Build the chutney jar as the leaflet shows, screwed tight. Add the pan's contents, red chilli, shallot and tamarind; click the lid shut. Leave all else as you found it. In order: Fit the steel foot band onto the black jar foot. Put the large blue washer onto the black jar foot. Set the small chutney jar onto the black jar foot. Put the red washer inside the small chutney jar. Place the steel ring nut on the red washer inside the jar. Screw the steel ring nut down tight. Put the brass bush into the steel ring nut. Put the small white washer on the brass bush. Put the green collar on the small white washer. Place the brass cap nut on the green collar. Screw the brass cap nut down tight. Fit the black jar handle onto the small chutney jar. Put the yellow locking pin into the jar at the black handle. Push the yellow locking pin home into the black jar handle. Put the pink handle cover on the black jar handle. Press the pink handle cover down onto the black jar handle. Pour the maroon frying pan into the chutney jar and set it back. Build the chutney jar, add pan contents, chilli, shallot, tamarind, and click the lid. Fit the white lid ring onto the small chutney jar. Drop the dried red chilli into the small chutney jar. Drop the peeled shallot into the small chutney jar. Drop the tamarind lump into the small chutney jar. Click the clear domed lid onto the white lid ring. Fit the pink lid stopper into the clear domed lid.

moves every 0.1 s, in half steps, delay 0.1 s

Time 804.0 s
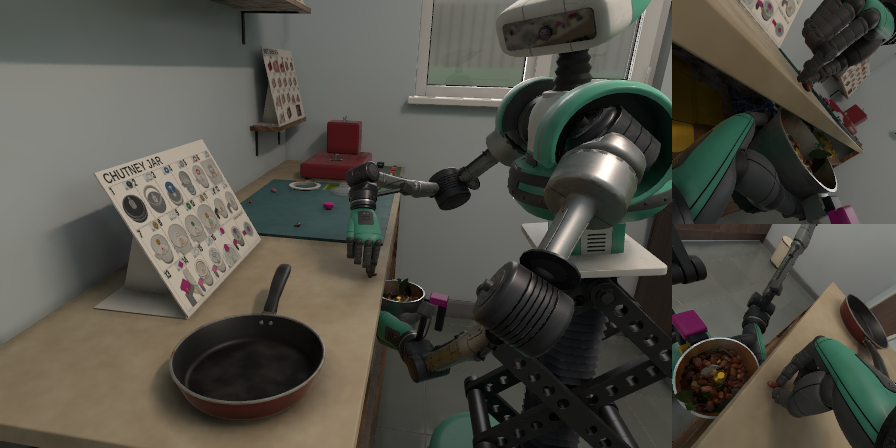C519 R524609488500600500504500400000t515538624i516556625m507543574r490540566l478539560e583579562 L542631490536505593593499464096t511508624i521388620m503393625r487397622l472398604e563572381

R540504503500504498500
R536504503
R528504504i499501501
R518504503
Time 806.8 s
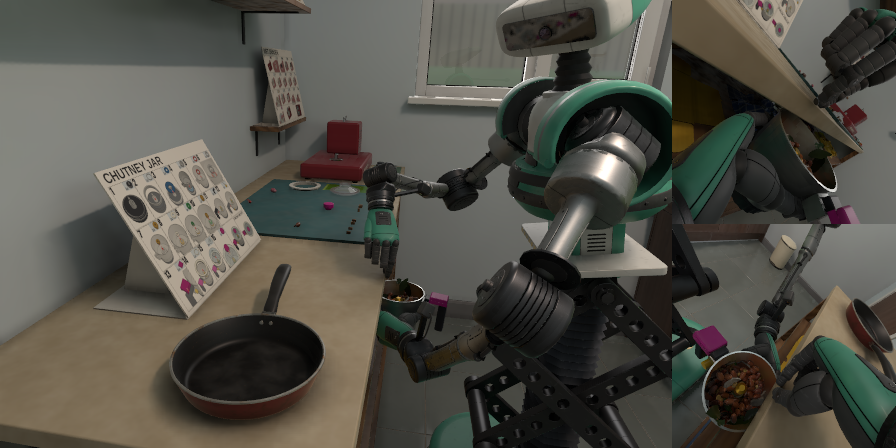C519 R533609489500600500501500400000t515538624i516556626m507543574r490540566l478539560e589580567 L543631490536505593593499464096t511508624i521388620m503393625r487397622l472398604e563572381

Rt503496501
hold
hold
hold
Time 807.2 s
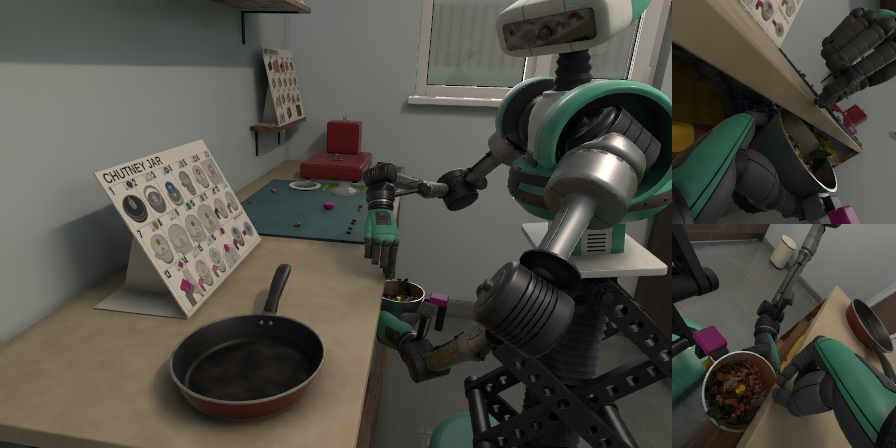C519 R533609488500600500501500400000t515538624i516556626m507543574r490540566l478539560e589580567 L542631490536505593593499464096t511508624i521388620m503393625r487397622l472398604e563572381

hold
hold
hold
hold
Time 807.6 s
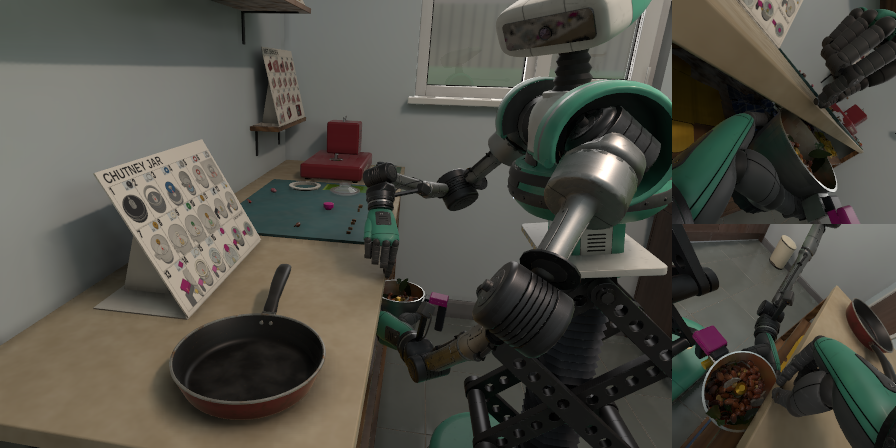C519 R533609488500600500501500400000t515538624i516556626m507543574r490540566l478539560e589580567 L543631490536505593593499464096t511508624i521388620m503393625r487397622l472398604e563572381

hold
hold
Rt502497501
hold
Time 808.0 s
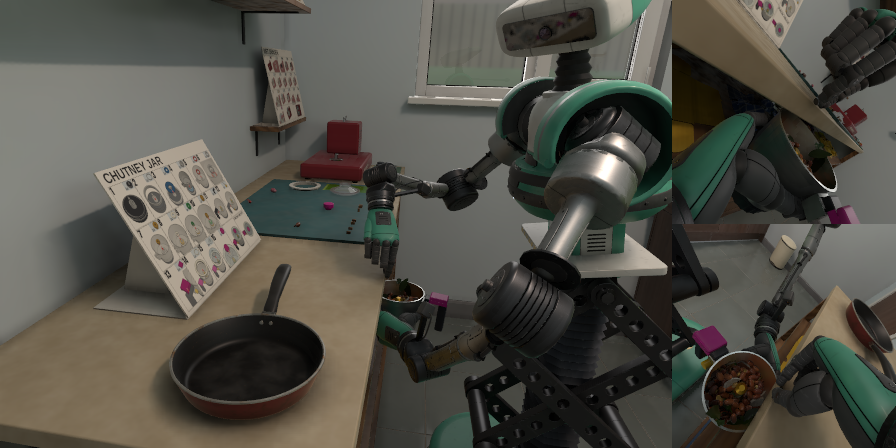C519 R533609488500600500501500400000t515538624i516556626m507543574r490540566l478539560e589580567 L542631490536505593593499464096t511508624i521388620m503393625r487397622l472398604e563572381

hold
hold
hold
hold
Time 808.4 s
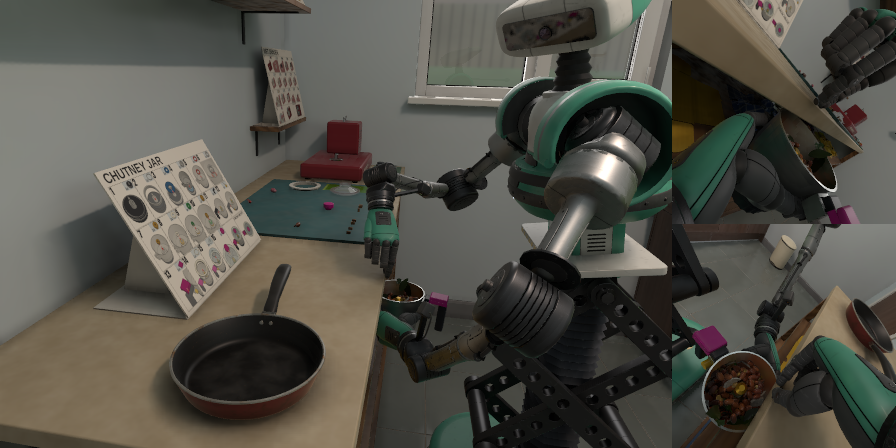C519 R533609488500600500501500400000t515538624i516556626m507543574r490540566l478539560e589580567 L543631490536505593593499464096t511508624i521388620m503393625r487397622l472398604e563572381

hold
hold
hold
hold
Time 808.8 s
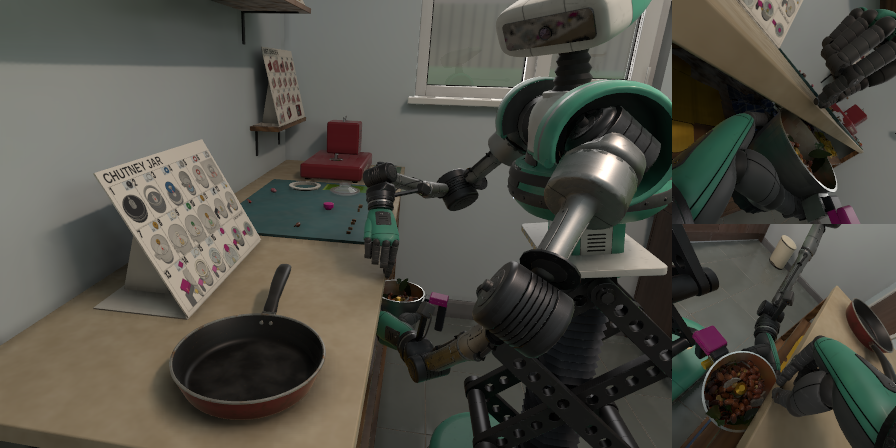C519 R533609488500600500501500400000t515538624i516556626m507543574r490540566l478539560e589580567 L543631490536505593593499464096t511508624i521388620m503393625r487397622l472398604e563572381

hold
hold
hold
Rt501497500
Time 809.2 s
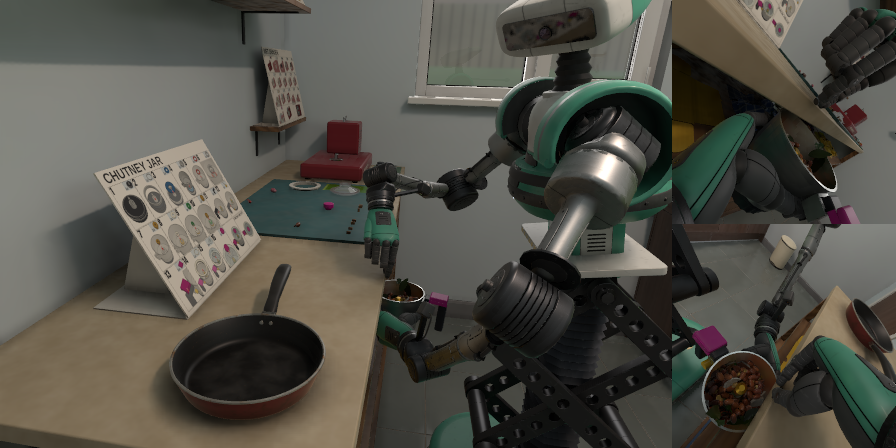C519 R533609488500600500501500400000t515538624i516556626m507543574r490540566l478539560e589580567 L543631490536505593593499464096t511508624i521388620m503393625r487397622l472398604e563572381

hold
hold
Rt501497501
hold
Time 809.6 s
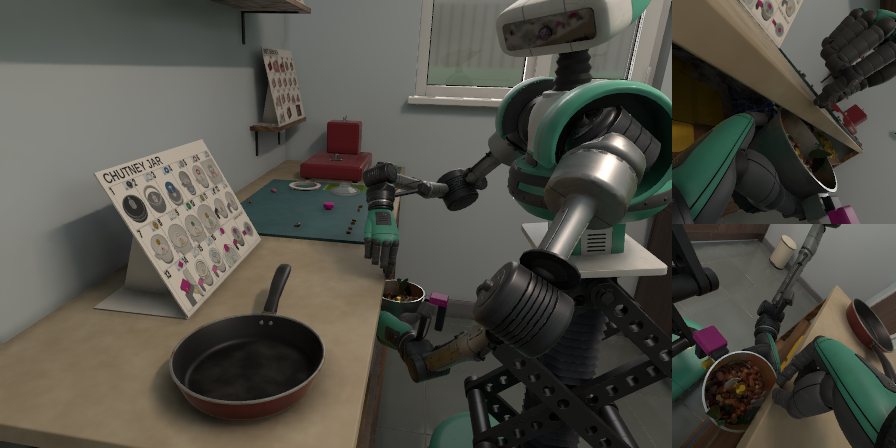C519 R533609488500600500501500400000t515537624i516556626m507543574r490540566l478539560e590580567 L543631490536505593593499464096t511508624i521388620m503393625r487397622l472398604e563572381

hold
hold
hold
hold
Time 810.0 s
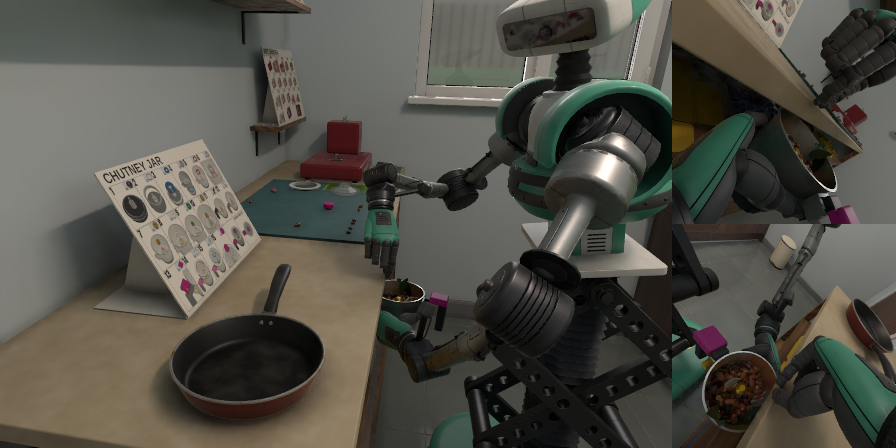C519 R533609488500600500501500400000t515538624i516556626m507543574r490540566l478539560e590580567 L543631490536505593593499464096t511508624i521388620m503393625r487397622l472398604e563572381

hold
hold
hold
hold
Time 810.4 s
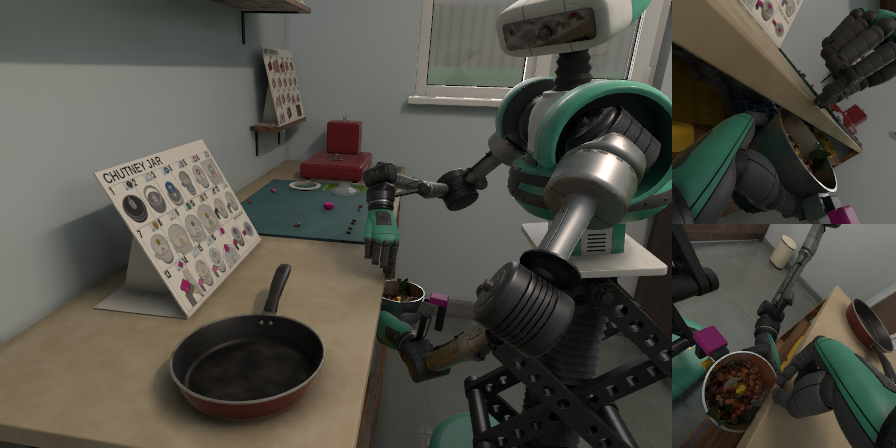C519 R533609488500600500501500400000t515538624i516556626m507543574r490540566l478539560e590580567 L543631490536505593593499464096t511508624i521388620m503393625r487397622l472398604e563572381

hold
Rt502498502
hold
hold
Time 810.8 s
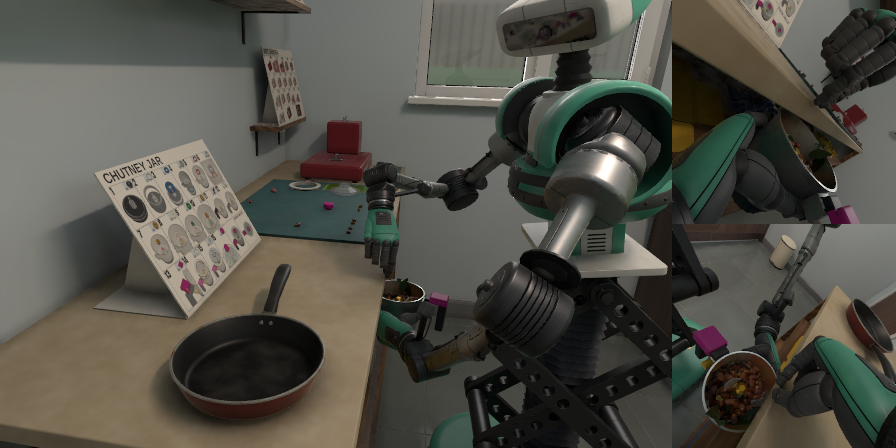C519 R533609488500600500501500400000t515538625i516556626m507543574r490540566l478539560e590580567 L543631490536505593593499464096t511508624i521388620m503393625r487397622l472398604e563572381

hold
Rt502497500
hold
hold
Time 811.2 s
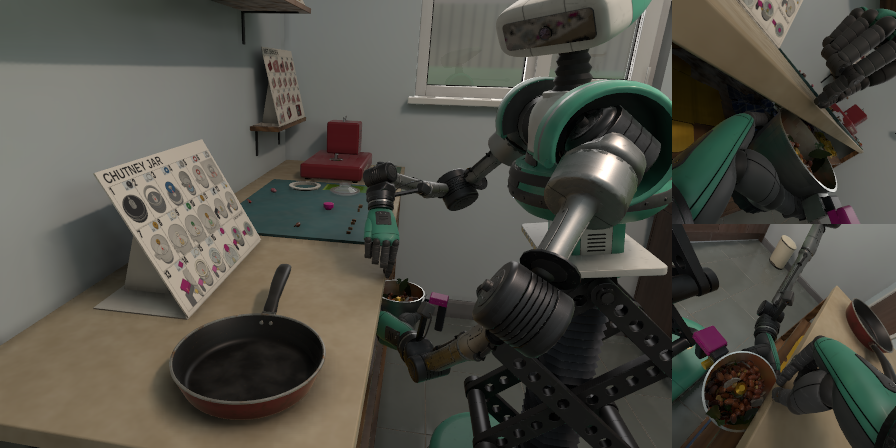C519 R533609489500600500501500400000t515538625i516556626m507543574r490540566l478539560e589580567 L543631490536505593593499464096t511508624i521388620m503393625r487397622l472398604e563572381

hold
hold
Rt501497501
hold
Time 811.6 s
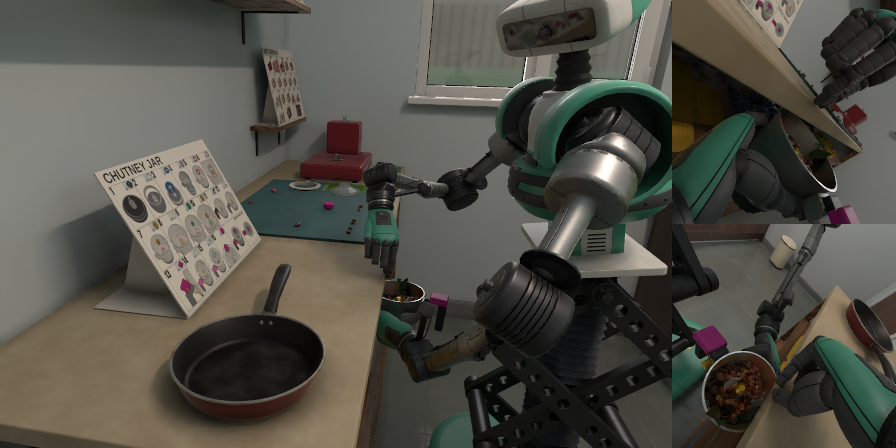C519 R533609488500600500501500400000t515538624i516556626m507543574r490540566l478539560e589580567 L543631490536505593593499464096t511508624i521388620m503393625r487397622l472398604e563572381

hold
hold
hold
hold
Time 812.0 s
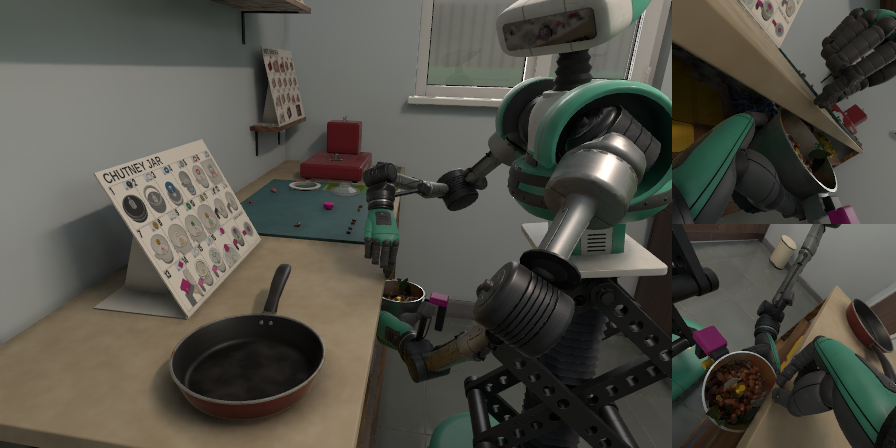C519 R533609488500600500501500400000t515538624i516556626m507543574r490540566l478539560e589580567 L543631490536505593593499464096t511508624i521388620m503393625r487397622l472398604e563572381

hold
hold
hold
hold
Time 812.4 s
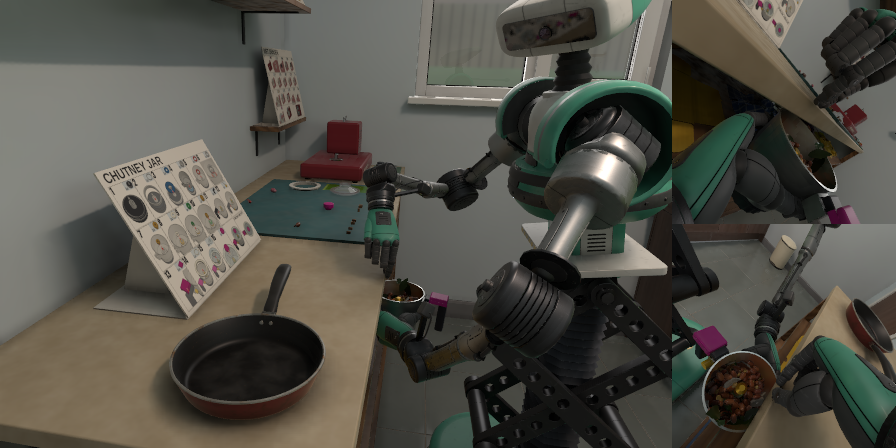C519 R533609488500600500501500400000t515538624i516556626m507543574r490540566l478539560e589580567 L543631490536505593593499464096t511508624i521388620m503393625r487397622l472398604e563572381

hold
Rt501498500
hold
hold
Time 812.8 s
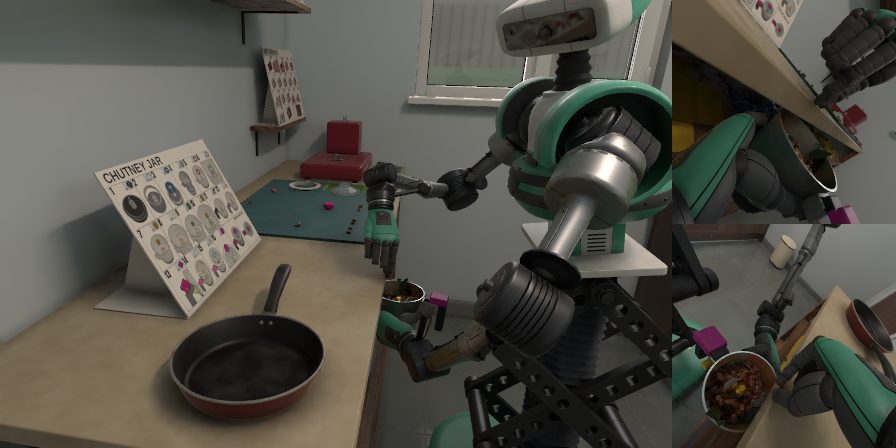C519 R533609488500600500501500400000t515538624i516556626m507543574r490540566l478539560e589580567 L543631490536505593593499464096t511508624i521388620m503393625r487397622l472398604e563572381

hold
hold
hold
hold
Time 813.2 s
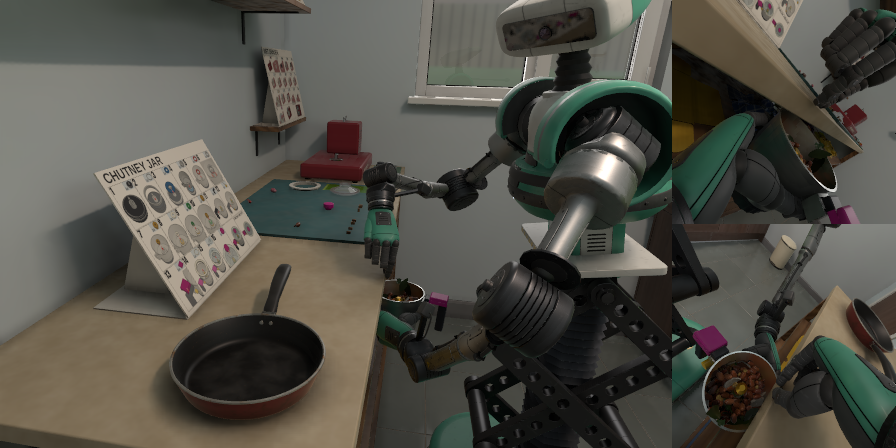C519 R533609489500600500501500400000t515538624i516556626m507543574r490540566l478539560e590580567 L543631490536505593593499464096t511508624i521388620m503393625r487397622l472398604e563572381

hold
hold
hold
hold
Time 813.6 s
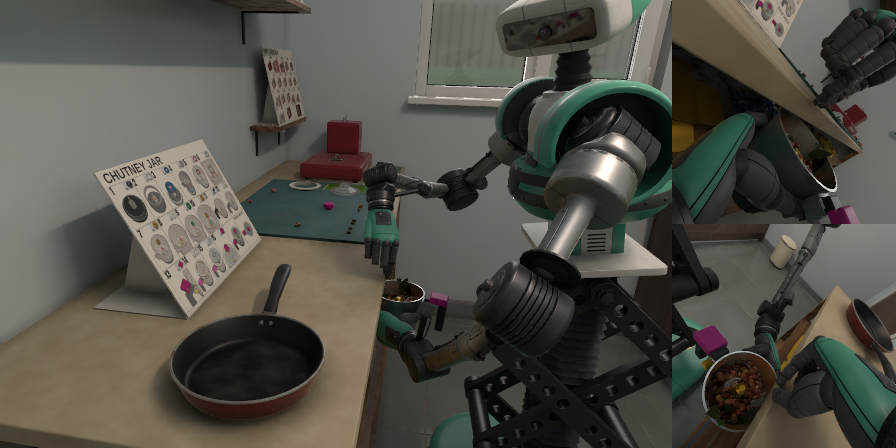C519 R533609489500600500501500400000t515538624i516556626m507543574r490540566l478539560e590580567 L543631490536505593593499464096t511508624i521388620m503393625r487397622l472398604e563572381

Rt502499501
hold
hold
hold
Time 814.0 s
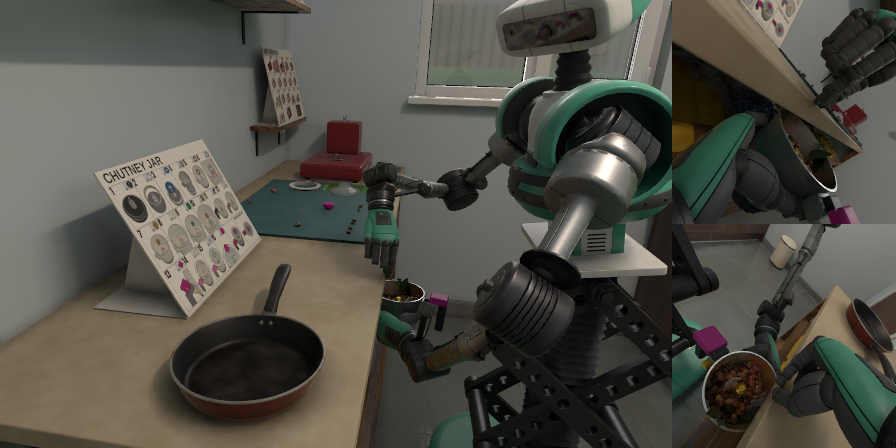C519 R533609489500600500501500400000t515538624i516556626m507543574r490540566l478539560e590580567 L543631490536505593593499464096t511508624i521388620m503393625r487397622l472398604e563572381

hold
hold
hold
hold
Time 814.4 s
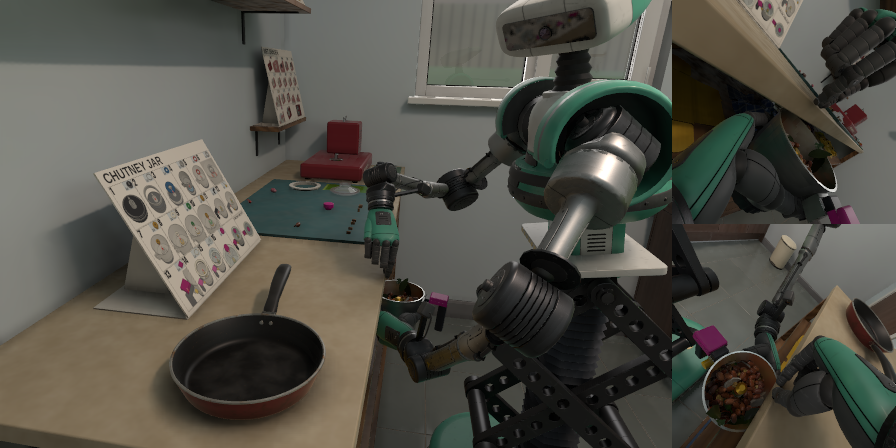C519 R533609489500600500501500400000t515538624i516556626m507543574r490540566l478539560e589580567 L543631490536505593593499464096t511508624i521388620m503393625r487397622l472398604e563572381

hold
hold
hold
hold
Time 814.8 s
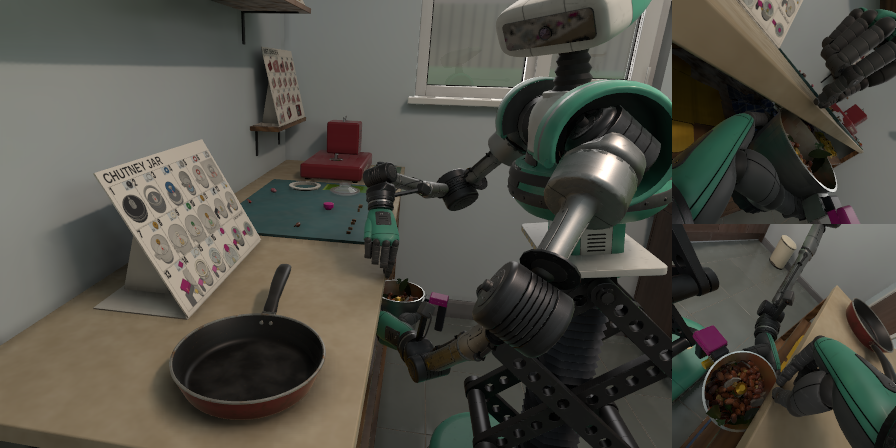C519 R533609489500600500501500400000t515538624i516556626m507543574r490540566l478539560e589580567 L543631490536505593593499464096t511508624i521388620m503393625r487397622l472398604e563572381

hold
hold
hold
Rt501498501
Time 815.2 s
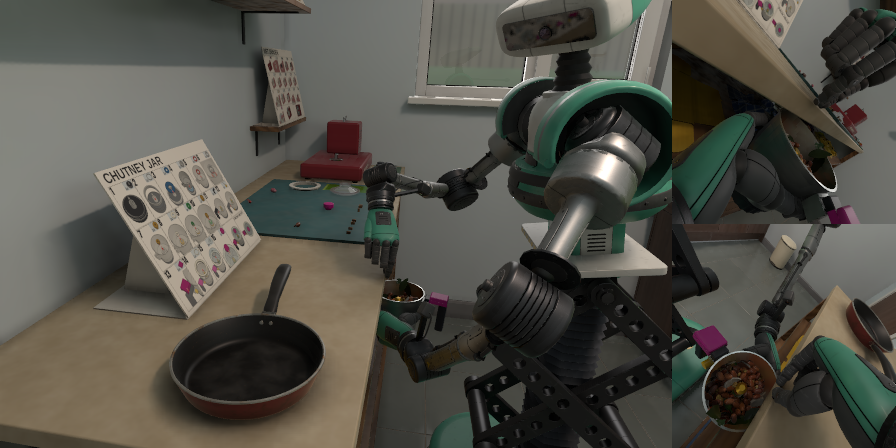C519 R533609489500600500501500400000t515538624i516556626m507543574r490540566l478539560e589580567 L543631490536505593593499464096t511508624i521388620m503393625r487397622l472398604e563572381

hold
hold
hold
hold
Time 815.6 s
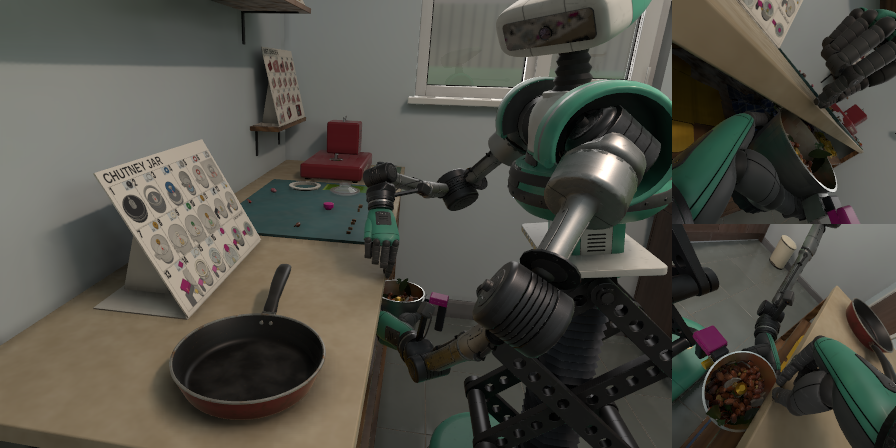C519 R533609489500600500501500400000t515538625i516556626m507543574r490540566l478539560e589580567 L543631490536505593593499464096t511508624i521388620m503393625r487397622l472398604e563572381

hold
hold
hold
hold
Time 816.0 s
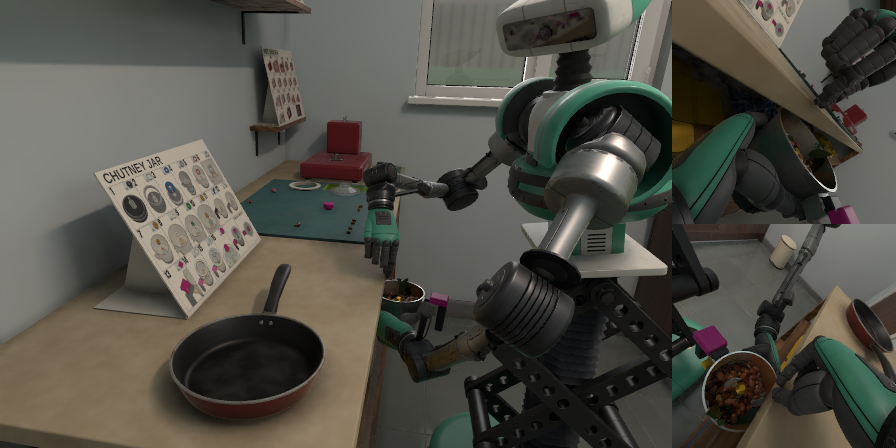C519 R533609489500600500501500400000t515538625i516556626m507543574r490540566l478539560e589580567 L543631490536505593593499464096t511508624i521388620m503393625r487397622l472398604e563572381

Rt501497500
hold
hold
hold
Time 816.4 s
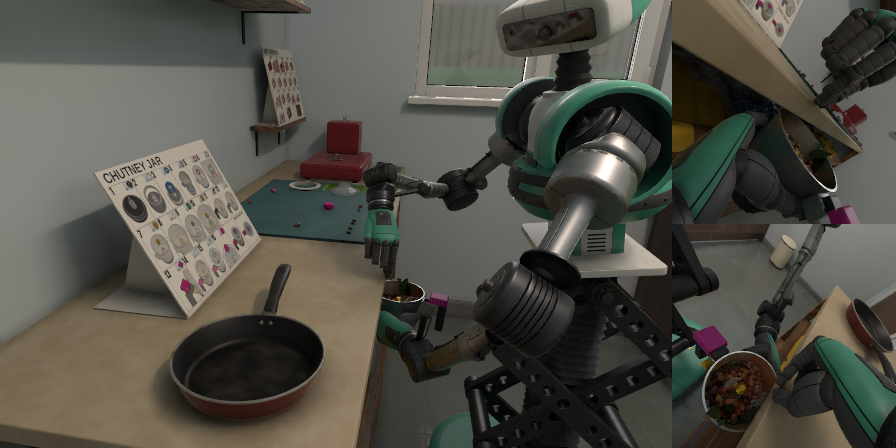C519 R533609489500600500501500400000t515538624i516556626m507543574r490540566l478539560e589580567 L543631490536505593593499464096t511508624i521388620m503393625r487397622l472398604e563572381

hold
hold
Rt501498501
hold
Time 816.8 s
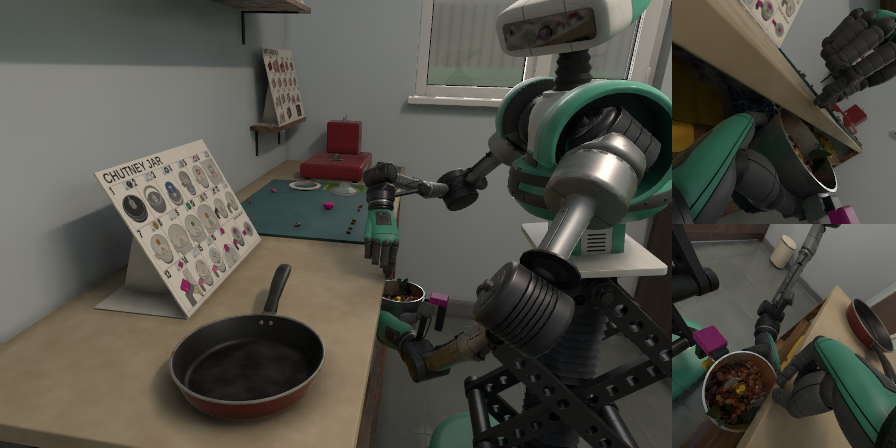C519 R533609489500600500501500400000t515538624i516556626m507543574r490540566l478539560e590580567 L543631490536505593593499464096t511508624i521388620m503393625r487397622l472398604e563572381

hold
hold
hold
hold
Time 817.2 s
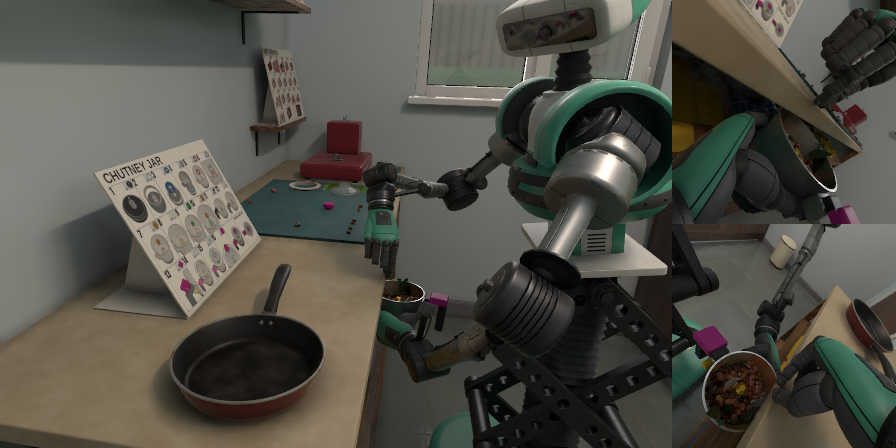C519 R533609489500600500501500400000t515538624i516556626m507543574r490540566l478539560e590580567 L543631490536505593593499464096t511508624i521388620m503393625r487397622l472398604e563572381

hold
hold
hold
hold
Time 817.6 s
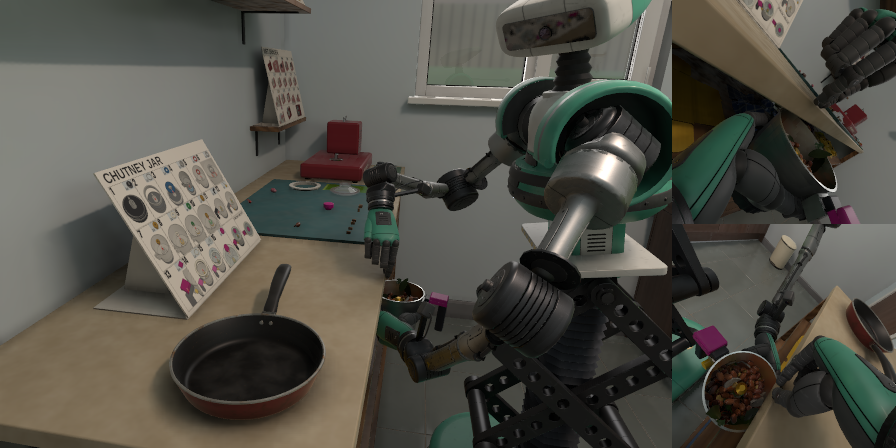C519 R533609489500600500501500400000t515538624i516556626m507543574r490540566l478539560e590580567 L543631490536505593593499464096t511508624i521388620m503393625r487397622l472398604e563572381

Rt501498501
hold
hold
hold
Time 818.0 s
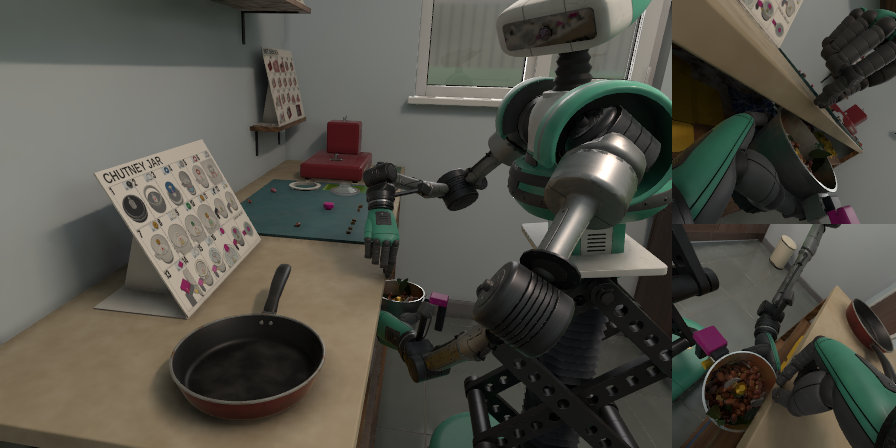C519 R533609489500600500501500400000t515538624i516556626m507543574r490540566l478539560e590580567 L543631490536505593593499464096t511508624i521388620m503393625r487397622l472398604e563572381

hold
hold
hold
hold
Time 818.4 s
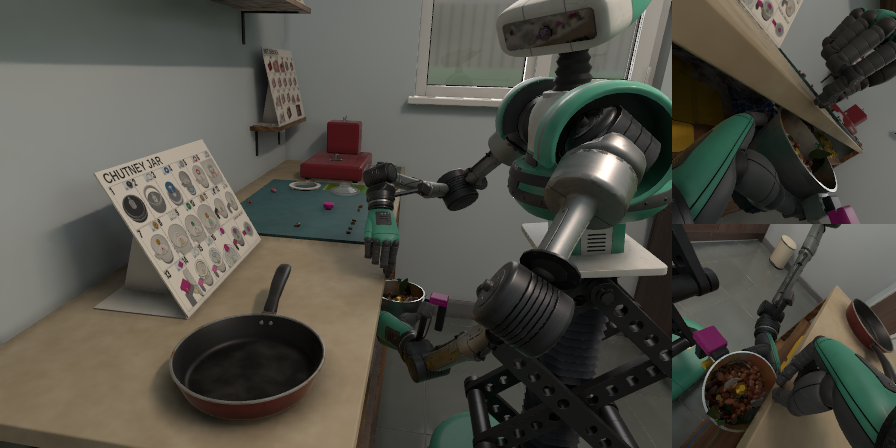C519 R533609489500600500501500400000t515538624i516556626m507543574r490540566l478539560e589580567 L543631490536505593593499464096t511508624i521388620m503393625r487397622l472398604e563572381

hold
hold
hold
hold
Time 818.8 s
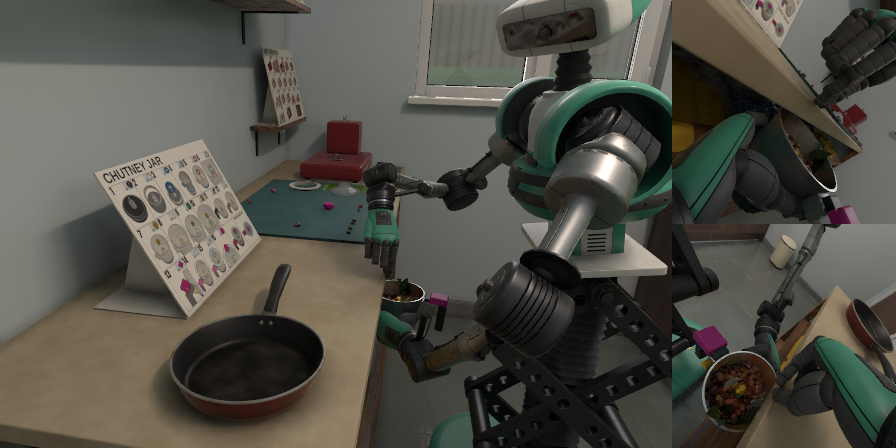C519 R533609489500600500501500400000t515538624i516556626m507543574r490540566l478539560e589580567 L543631490536505593593499464096t511508624i521388620m503393625r487397622l472398604e563572381

hold
hold
hold
hold
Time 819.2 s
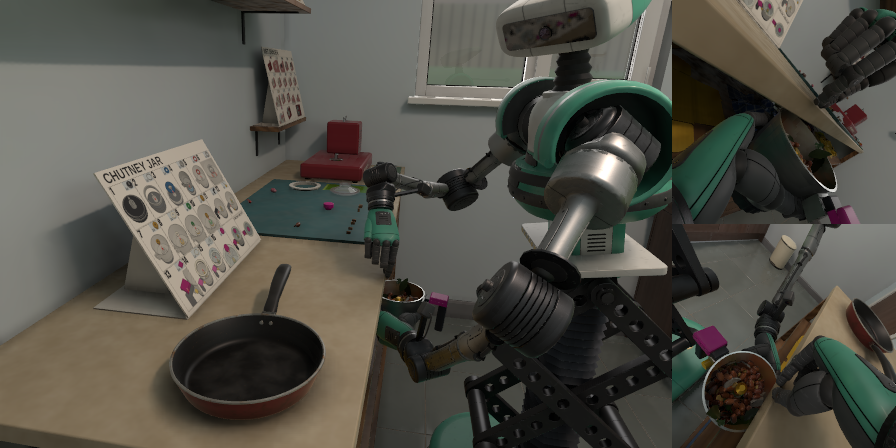C519 R533609489500600500501500400000t515538624i516556626m507543574r490540566l478539560e589580567 L543631490536505593593499464096t511508624i521388620m503393625r487397622l472398604e563572381

Rt501498500
hold
hold
hold
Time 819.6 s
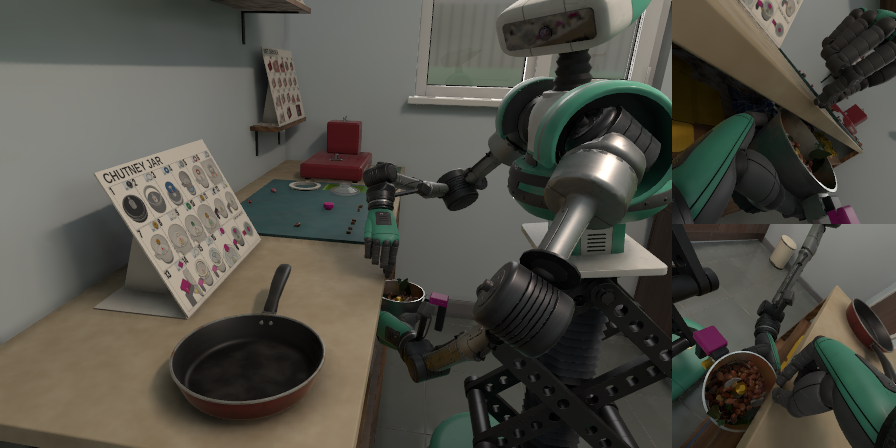C519 R533609489500600500501500400000t515538624i516556626m507543574r490540566l478539560e590580567 L543631490536505593593499464096t511508624i521388620m503393625r487397622l472398604e563572381

hold
hold
hold
hold
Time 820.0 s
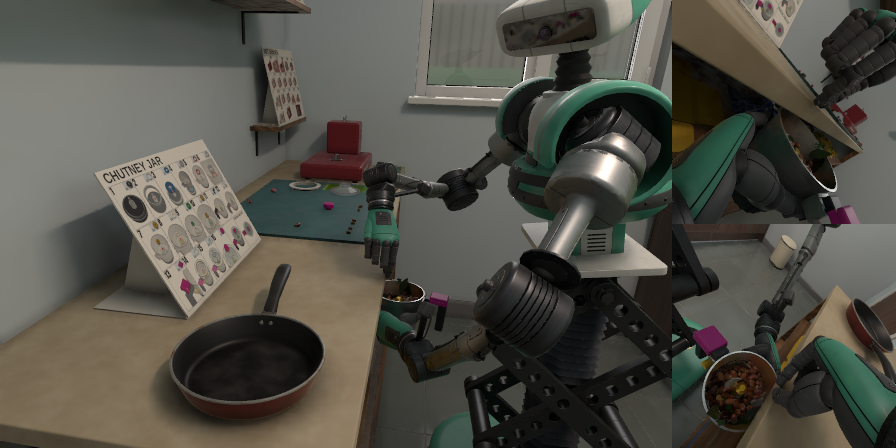C519 R533609489500600500501500400000t515538624i516556626m507543574r490540566l478539560e590580567 L543631490536505593593499464096t511508624i521388620m503393625r487397622l472398604e563572381

Rt502498501
hold
Rt502499501
hold
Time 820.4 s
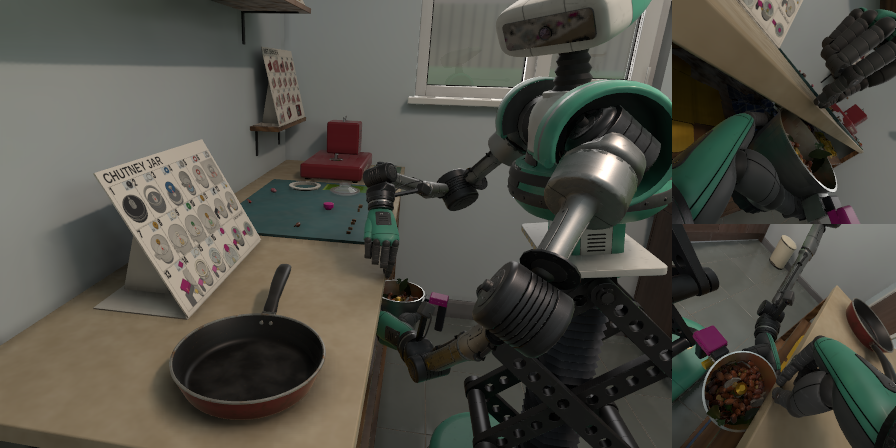C519 R533609489500600500501500400000t515538624i516556626m507543574r490540566l478539560e590580567 L543631490536505593593499464096t511508624i521388620m503393625r487397622l472398604e563572381

hold
hold
hold
hold
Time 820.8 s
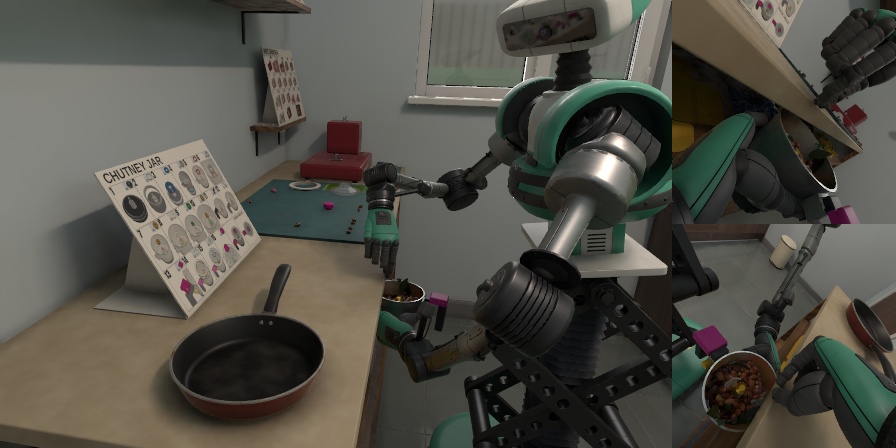C519 R533609489500600500501500400000t515538624i516556626m507543574r490540566l478539560e589580567 L543631490536505593593499464096t511508624i521388620m503393625r487397622l472398604e563572381

Rt501498500
hold
hold
hold
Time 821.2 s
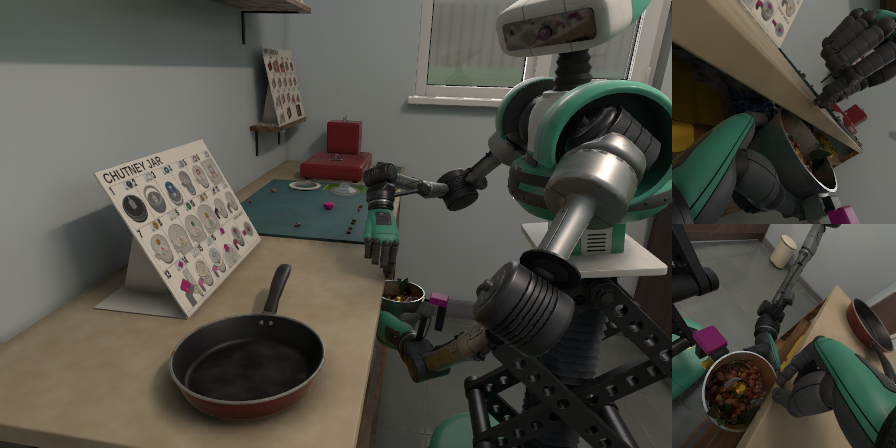C519 R533609489500600500501500400000t515538624i516556626m507543574r490540566l478539560e590580567 L543631490536505593593499464096t511508624i521388620m503393625r487397622l472398604e563572381

hold
hold
hold
hold
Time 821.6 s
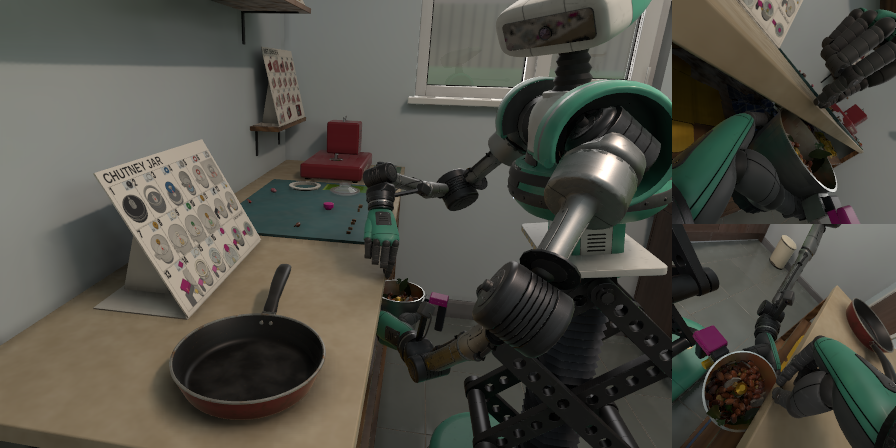C519 R533609489500600500501500400000t515538624i516556626m507543574r490540566l478539560e590580567 L543631490536505593593499464096t511508624i521388620m503393625r487397622l472398604e563572381

hold
hold
hold
Rt501499501
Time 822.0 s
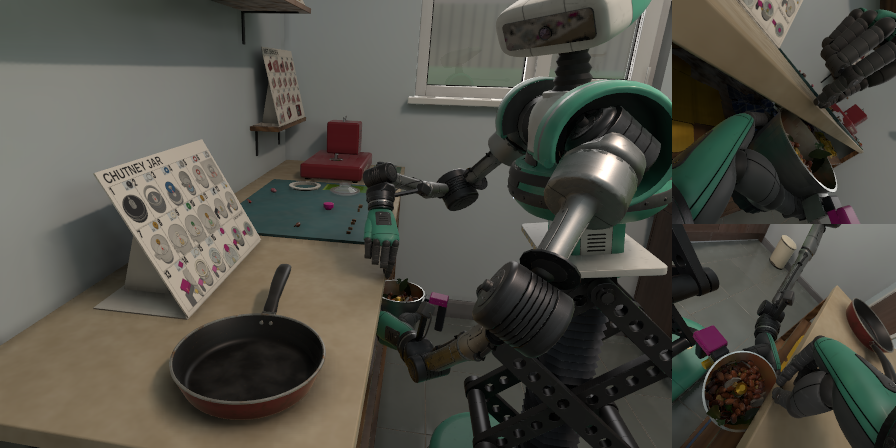C519 R533609489500600500501500400000t515538624i516556626m507543574r490540566l478539560e590580567 L543631490536505593593499464096t511508624i521388620m503393625r487397622l472398604e563572381

hold
hold
R503480512500502500500 L518498497500498498500
R502458524500504500500 L538498493
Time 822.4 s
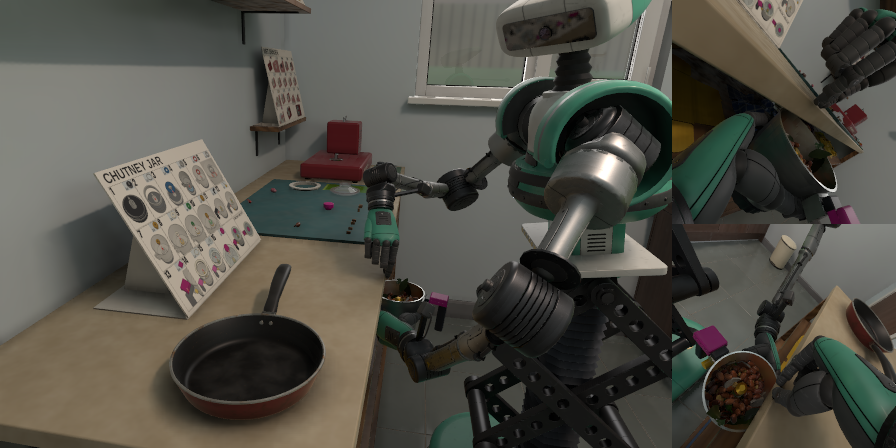C519 R533609489500600500501500400000t515538625i516556626m507543574r490540566l478539560e590580567 L543631490536505593593499464096t511508624i521388620m503393625r487396622l472398604e563572381

R498446544500516500500 L550494492
R493452559500528500500t499500500 L552486494r500504501l500498499
R488460569500534500500 L546468496l501500500
R486466569500536500500 L538444501
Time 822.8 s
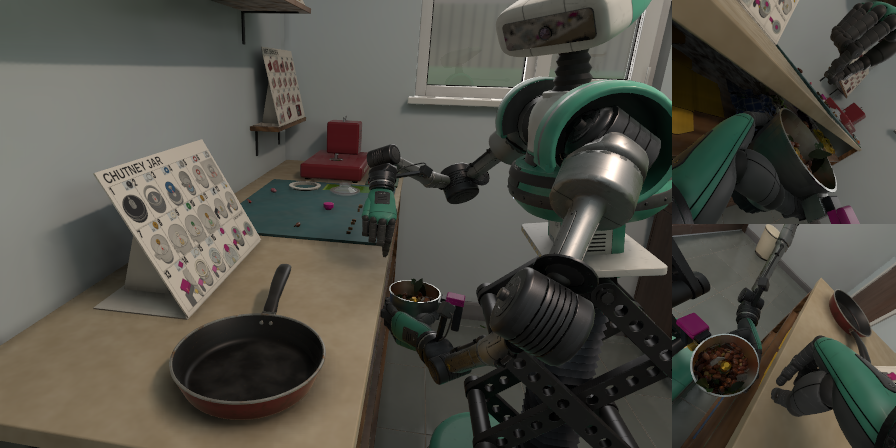C519 R532599499500600500487500401000t516537625i516556626m507543574r490540566l478539560e592577573 L553630488535505593594498465096t511508624i521388620m503393625r487396622l472397603e567573377

R486468569500538500500 L525424506502498500500
R488468569502538500500 L513414509
R488468569502538500500 L505410510502498500500e508470469
R486468569500538500500 L503408510500496500500e508470471
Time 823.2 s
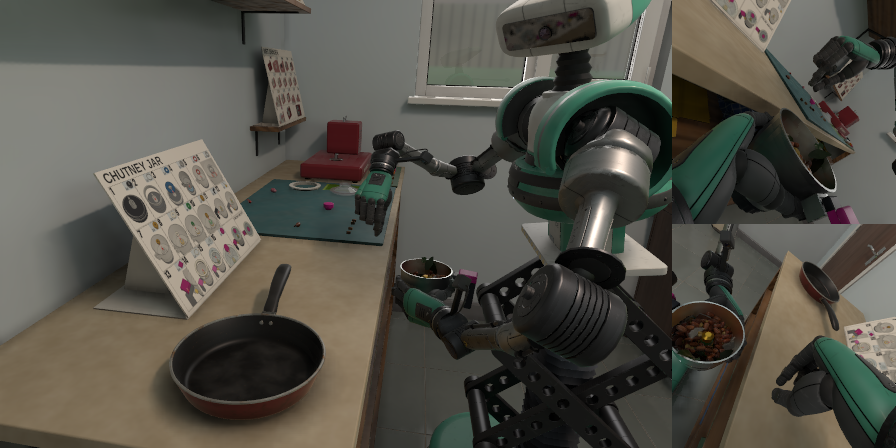C519 R529592514500600500460500408000t515537625i516556626m507543574r490540566l478539560e599573581 L557614490534504594594498466096t511508624i521388620m503393625r487396622l473398603e571568369

R486468569500538500500 L503408510500496500500
R486466569500538500500 L501408512502496500500
R486468569500538500500 L485418515502496500500
R485470567500538500500 L468430521502496500500
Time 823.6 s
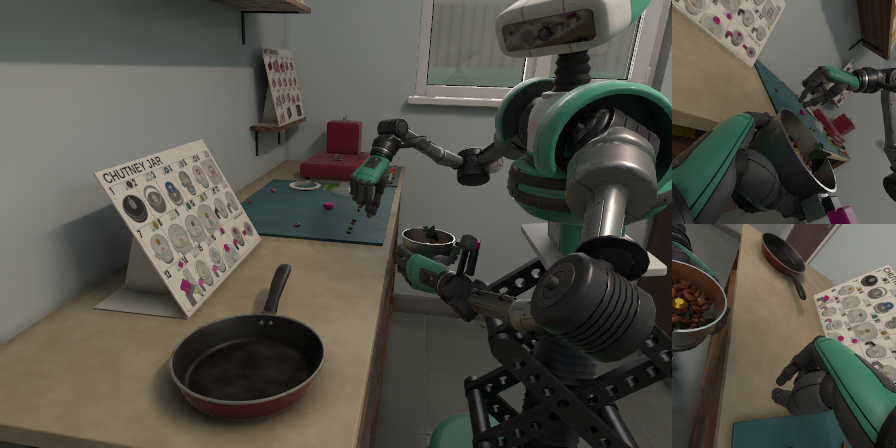C519 R525585529500600499436499423000t515537625i516556626m507543574r490540566l478539560e605568588 L557595492531504595595498469096t511508624i521388620m503393625r487396622l473398603e574562364

R482472554502536500500 L444458525500496500500
R477476536502536500500 L426482530500496500500
R471480514502538500500 L416496529500494500500
R470484496500538500500 L414498529e463514537
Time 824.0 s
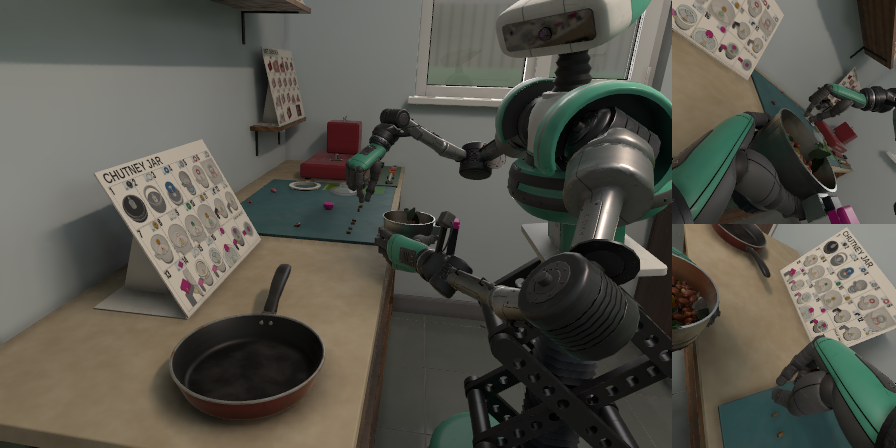C519 R521580539500600500417500444000t515537625i516556626m507543574r490540566l478539560e608564591 L544588498529504596596498471096t511508624i521388620m503393624r487397622l473398603e571563366

R468486483500538500500 L414500527500494502500e461510537
R466490477502538500500 L414498527500494502500e463508539
R466490473502536500500 L416500527500494500500e463508541
R466488473500536502500 L416498527500494500500
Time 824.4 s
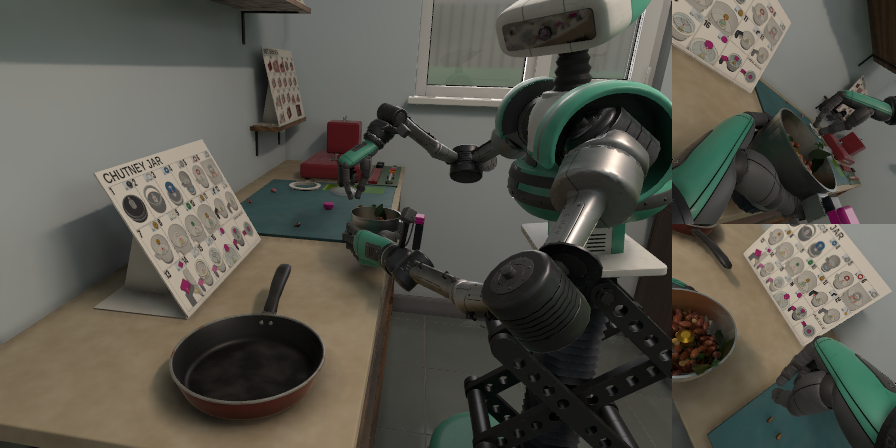C519 R514577536501600500405501469000t515537625i516556626m507543574r490540566l478539560e600565588 L526589504526504597597499474096t511508624i521388620m503393624r487397622l473398603e563566374

R468490473500536502500 L418500527
R470490474502534502500 L422500524498496500500
R476492478502526500500 L437508517498496500500
R483494483500518500500 L459518509
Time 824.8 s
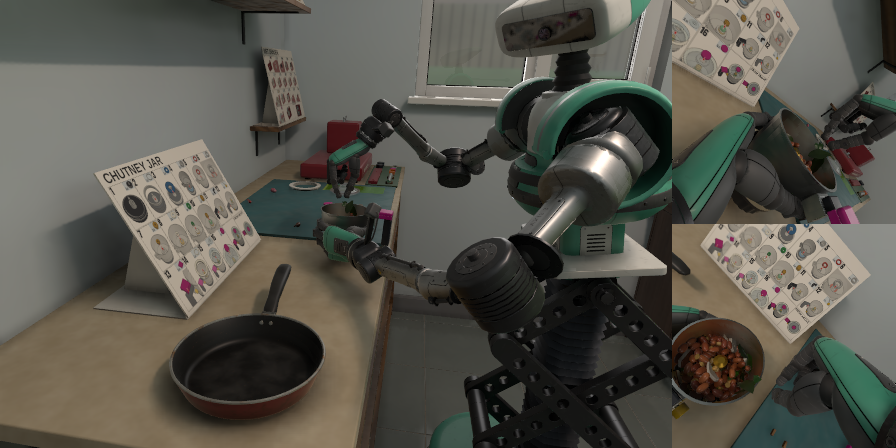C519 R507575530501600500400501493000t515537625i516556626m507543574r490540566l478539560e589567581 L509589510523504597597498477096t511508624i521388620m503393624r487396622l473398603e554565383

R491496491500510502500 L476522504
L486518501
L494510500
R502498500500500500500
